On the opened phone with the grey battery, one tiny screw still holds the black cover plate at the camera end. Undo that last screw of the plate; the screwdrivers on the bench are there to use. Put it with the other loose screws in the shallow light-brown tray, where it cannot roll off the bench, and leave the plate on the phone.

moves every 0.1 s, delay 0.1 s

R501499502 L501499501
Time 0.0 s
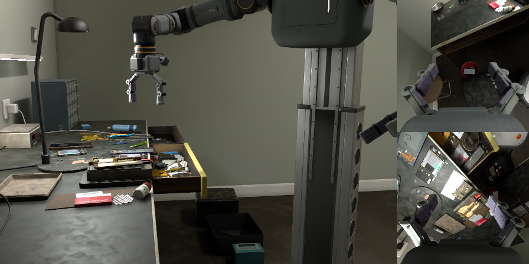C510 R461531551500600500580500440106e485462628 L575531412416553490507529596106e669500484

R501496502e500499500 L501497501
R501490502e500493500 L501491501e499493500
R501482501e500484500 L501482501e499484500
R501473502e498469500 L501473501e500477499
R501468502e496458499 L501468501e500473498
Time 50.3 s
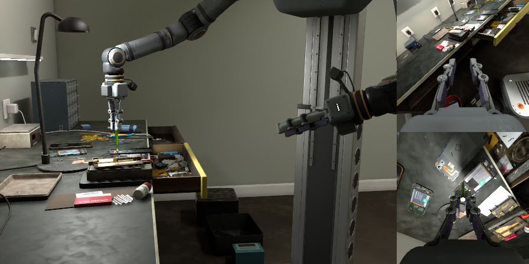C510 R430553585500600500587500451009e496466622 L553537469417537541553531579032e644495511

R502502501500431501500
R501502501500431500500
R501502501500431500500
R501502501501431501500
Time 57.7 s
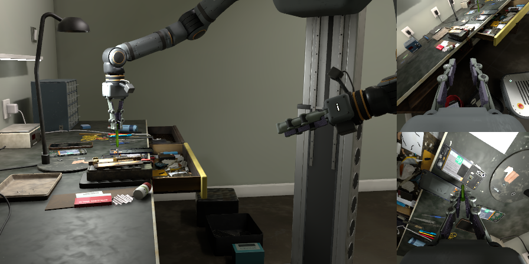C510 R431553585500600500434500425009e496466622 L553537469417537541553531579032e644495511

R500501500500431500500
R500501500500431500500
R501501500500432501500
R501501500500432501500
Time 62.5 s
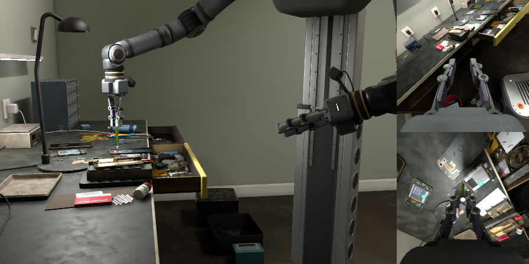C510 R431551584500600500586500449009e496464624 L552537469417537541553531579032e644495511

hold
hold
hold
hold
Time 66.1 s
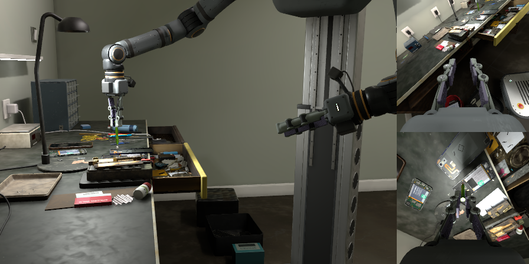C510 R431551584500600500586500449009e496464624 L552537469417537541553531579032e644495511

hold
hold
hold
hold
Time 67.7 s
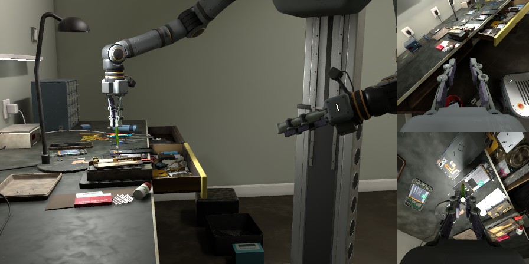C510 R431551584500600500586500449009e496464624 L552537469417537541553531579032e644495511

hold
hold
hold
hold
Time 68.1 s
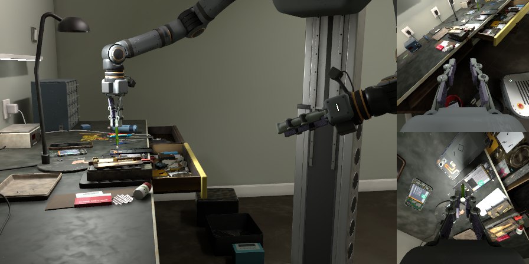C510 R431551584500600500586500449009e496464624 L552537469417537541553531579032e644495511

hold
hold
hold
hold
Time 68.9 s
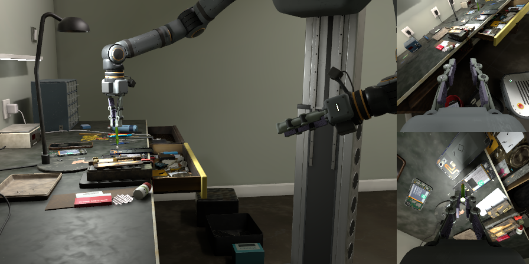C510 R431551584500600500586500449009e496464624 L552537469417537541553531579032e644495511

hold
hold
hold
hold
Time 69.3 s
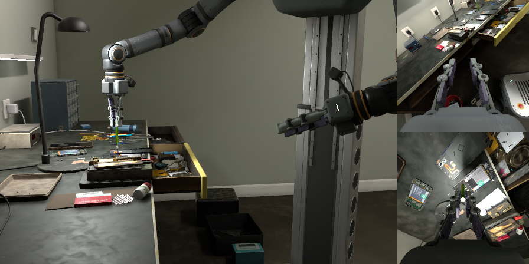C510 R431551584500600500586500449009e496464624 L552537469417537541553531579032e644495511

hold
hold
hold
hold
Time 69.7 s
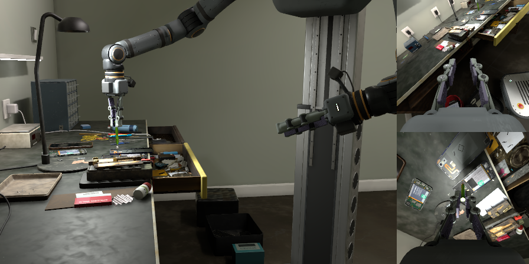C510 R431551584500600500586500449009e496464624 L552537469417537541553531579032e644495511

hold
hold
hold
hold
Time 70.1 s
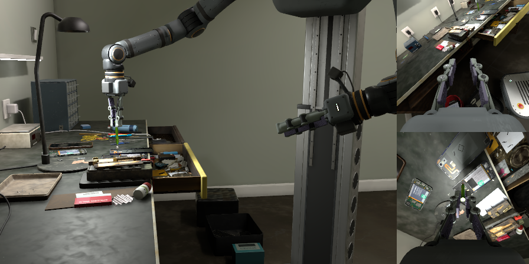C510 R431551584500600500586500449009e496464624 L552537469417537541553531579032e644495511

hold
hold
hold
hold
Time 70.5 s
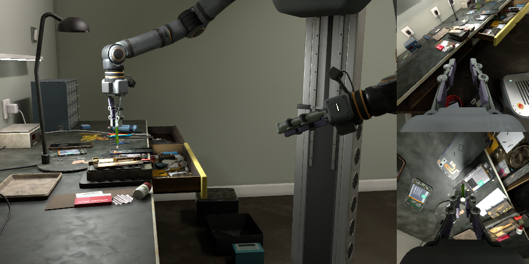C510 R431551584500600500586500449009e496464624 L552537469417537541553531579032e644495511

hold
hold
hold
hold
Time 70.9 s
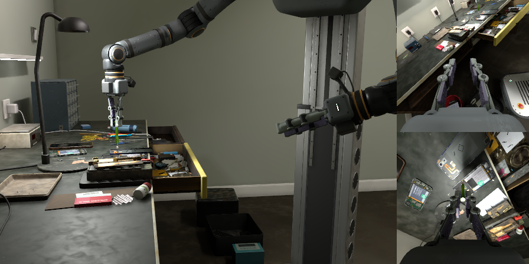C510 R431551584500600500586500449009e496464624 L552537469417537541553531579032e644495511

hold
hold
hold
hold
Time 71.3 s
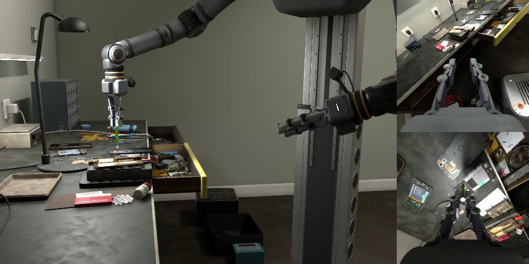C510 R431551584500600500586500449009e496464624 L552537469417537541553531579032e644495511

hold
hold
hold
hold
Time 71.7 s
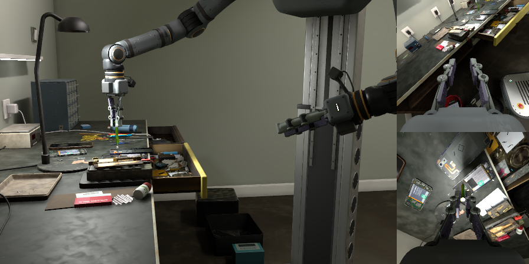C510 R431551584500600500586500449009e496464624 L552537469417537541553531579032e644495511

hold
hold
hold
hold
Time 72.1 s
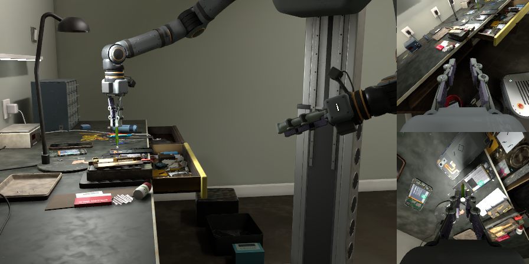C510 R431551584500600500586500449009e496464624 L552537469417537541553531579032e644495511

hold
hold
hold
hold
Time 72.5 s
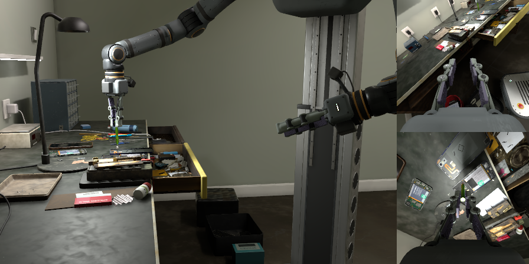C510 R431551584500600500586500449009e496464624 L552537469417537541553531579032e644495511

hold
hold
hold
hold
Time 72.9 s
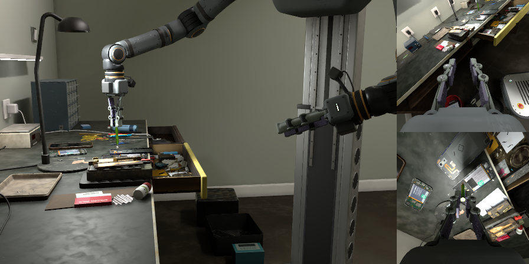C510 R431551584500600500586500449009e496464624 L552537469417537541553531579032e644495511

hold
hold
hold
hold
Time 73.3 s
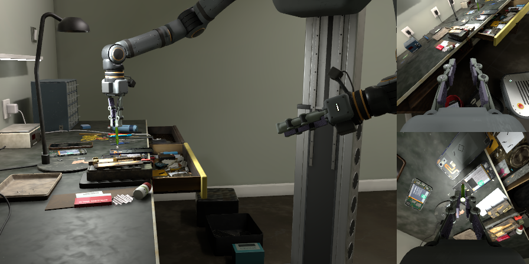C510 R431551584500600500586500449009e496464624 L552537469417537541553531579032e644495511

hold
hold
hold
hold
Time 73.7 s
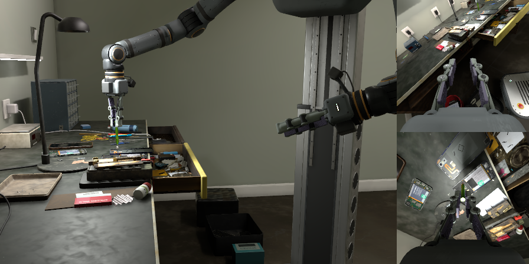C510 R431551584500600500586500449009e496464624 L552537469417537541553531579032e644495511

hold
hold
hold
hold
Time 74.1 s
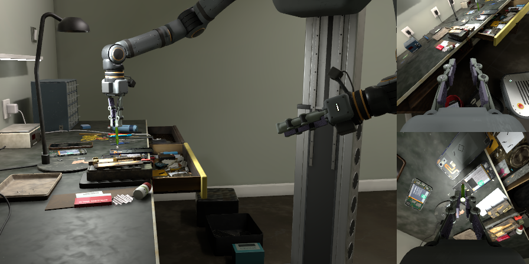C510 R431551584500600500586500449009e496464624 L552537469417537541553531579032e644495511

hold
hold
hold
hold
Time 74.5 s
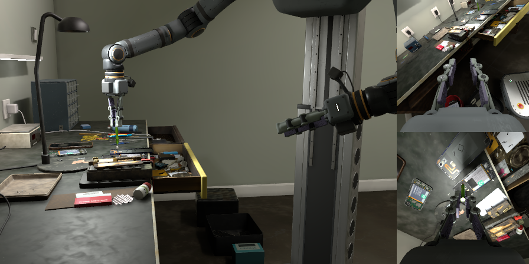C510 R431551584500600500586500449009e496464624 L552537469417537541553531579032e644495511

hold
hold
hold
hold
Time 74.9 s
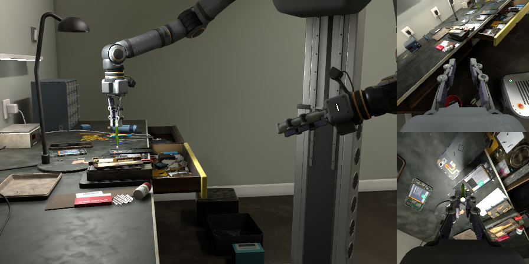C510 R431551584500600500586500449009e496464624 L552537469417537541553531579032e644495511

hold
hold
hold
hold
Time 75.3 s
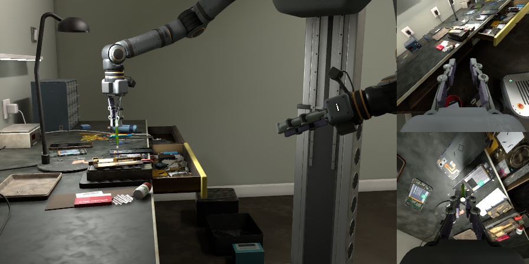C510 R431551584500600500586500449009e496464624 L552537469417537541553531579032e644495511

hold
hold
hold
hold
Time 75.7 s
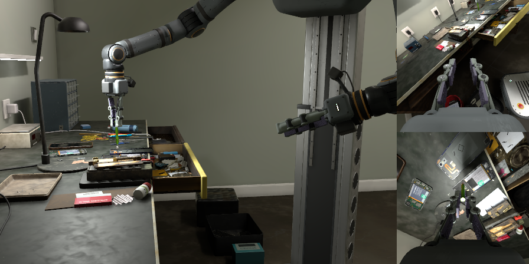C510 R431551584500600500586500449009e496464624 L552537469417537541553531579032e644495511

hold
hold
hold
hold
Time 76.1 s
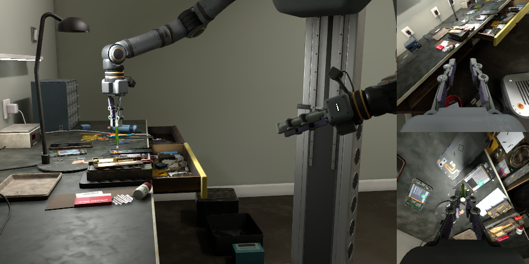C510 R431551584500600500586500449009e496464624 L552537469417537541553531579032e644495511

hold
hold
hold
hold
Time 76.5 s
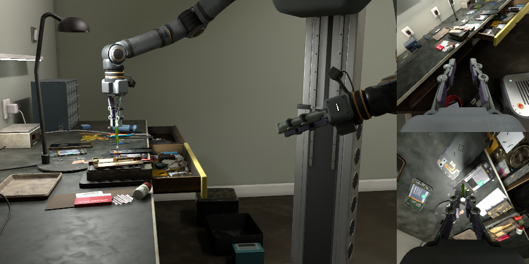C510 R431551584500600500586500449009e496464624 L552537469417537541553531579032e644495511

hold
hold
hold
hold
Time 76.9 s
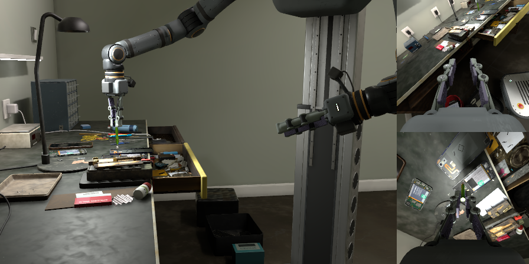C510 R431551584500600500586500449009e496464624 L552537469417537541553531579032e644495511

hold
hold
hold
hold
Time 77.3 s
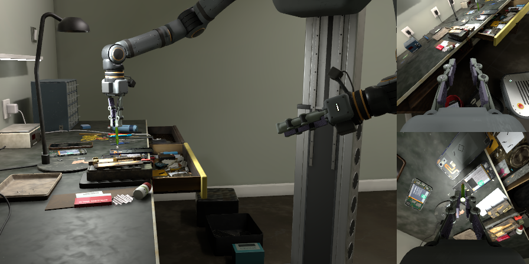C510 R431551584500600500586500449009e496464624 L552537469417537541553531579032e644495511

hold
hold
hold
hold
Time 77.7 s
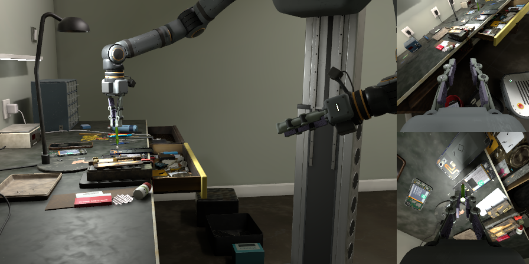C510 R431551584500600500586500449009e496464624 L552537469417537541553531579032e644495511

hold
hold
hold
hold
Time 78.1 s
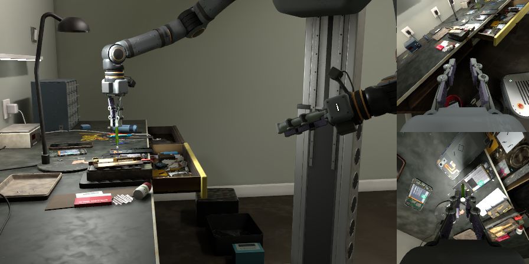C510 R431551584500600500586500449009e496464624 L552537469417537541553531579032e644495511

hold
hold
hold
hold
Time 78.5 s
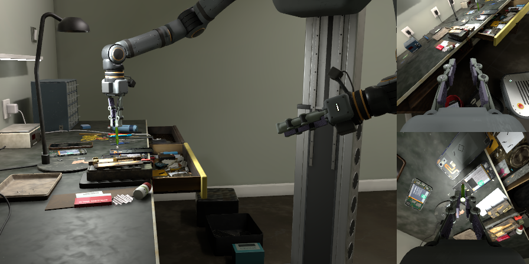C510 R431551584500600500586500449009e496464624 L552537469417537541553531579032e644495511

hold
hold
hold
hold
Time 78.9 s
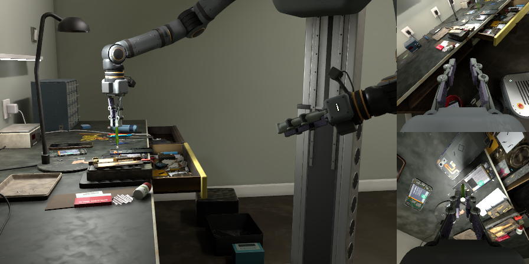C510 R431551584500600500586500449009e496464624 L552537469417537541553531579032e644495511

hold
hold
hold
hold
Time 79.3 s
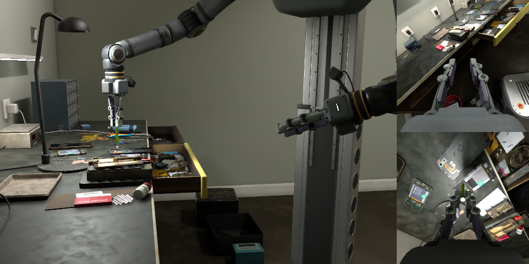C510 R431551584500600500586500449009e496464624 L552537469417537541553531579032e644495511

hold
hold
hold
hold
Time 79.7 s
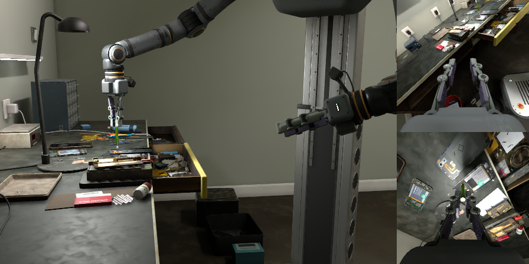C510 R431551584500600500586500449009e496464624 L552537469417537541553531579032e644495511

hold
hold
hold
hold
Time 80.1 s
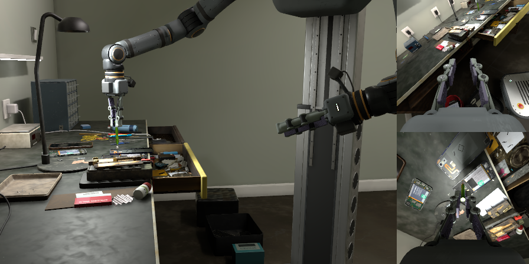C510 R431551584500600500586500449009e496464624 L552537469417537541553531579032e644495511

hold
hold
hold
hold
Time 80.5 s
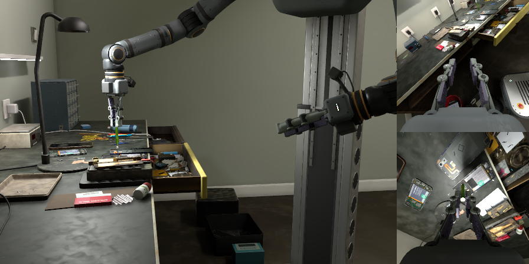C510 R431551584500600500586500449009e496464624 L552537469417537541553531579032e644495511

hold
hold
hold
hold
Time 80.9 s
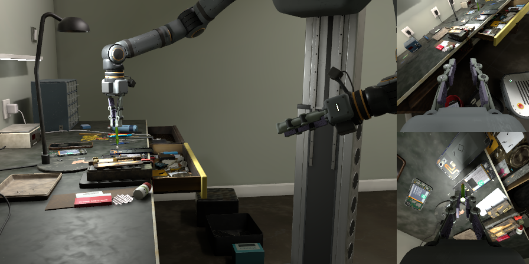C510 R431551584500600500586500449009e496464624 L552537469417537541553531579032e644495511

hold
hold
hold
hold
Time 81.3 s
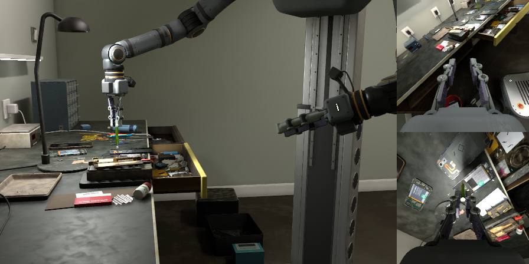C510 R431551584500600500586500449009e496464624 L552537469417537541553531579032e644495511

hold
hold
hold
hold
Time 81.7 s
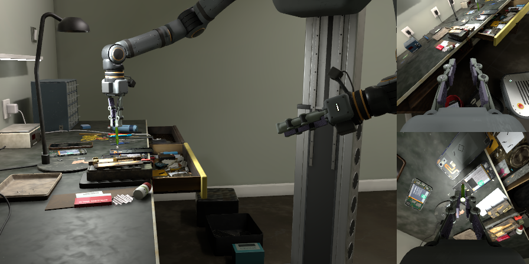C510 R431551584500600500586500449009e496464624 L552537469417537541553531579032e644495511

hold
hold
hold
hold
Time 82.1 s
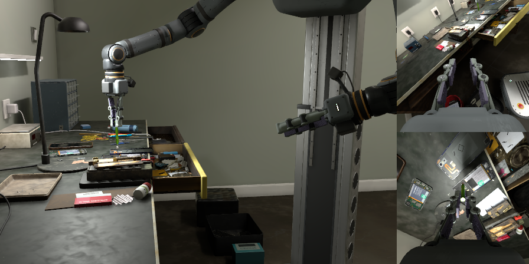C510 R431551584500600500586500449009e496464624 L552537469417537541553531579032e644495511

hold
hold
hold
hold
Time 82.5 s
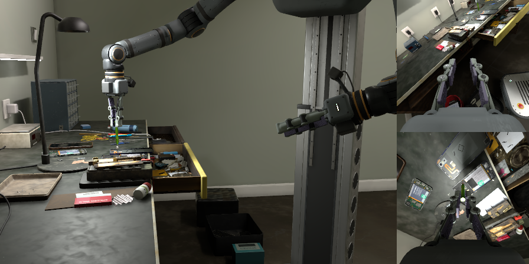C510 R431551584500600500586500449009e496464624 L552537469417537541553531579032e644495511

hold
hold
hold
hold
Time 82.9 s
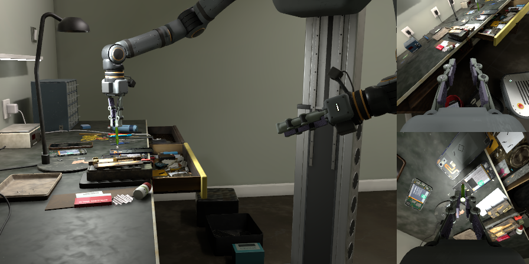C510 R431551584500600500586500449009e496464624 L552537469417537541553531579032e644495511

hold
hold
hold
hold
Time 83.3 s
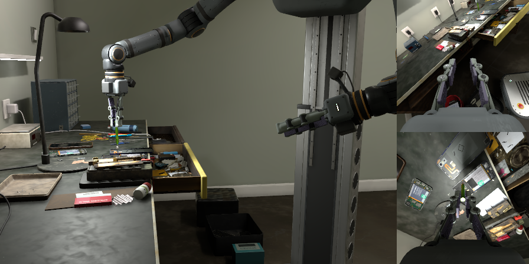C510 R431551584500600500586500449009e496464624 L552537469417537541553531579032e644495511

hold
hold
hold
hold
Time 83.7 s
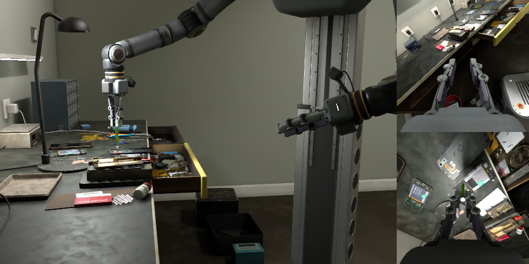C510 R431551584500600500586500449009e496464624 L552537469417537541553531579032e644495511

hold
hold
hold
hold
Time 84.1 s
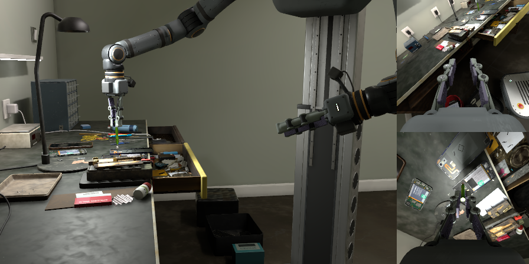C510 R431551584500600500586500449009e496464624 L552537469417537541553531579032e644495511

hold
hold
hold
hold
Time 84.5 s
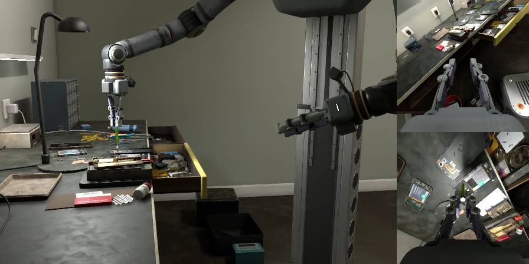C510 R431551584500600500586500449009e496464624 L552537469417537541553531579032e644495511

hold
hold
hold
hold
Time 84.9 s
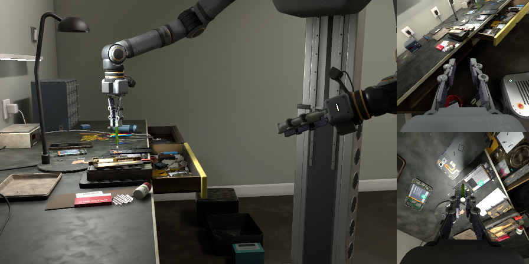C510 R431551584500600500586500449009e496464624 L552537469417537541553531579032e644495511

hold
hold
hold
hold
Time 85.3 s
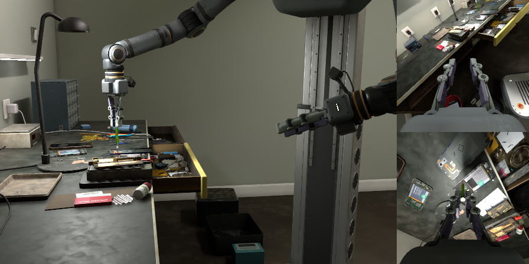C510 R431551584500600500586500449009e496464624 L552537469417537541553531579032e644495511

hold
hold
hold
hold
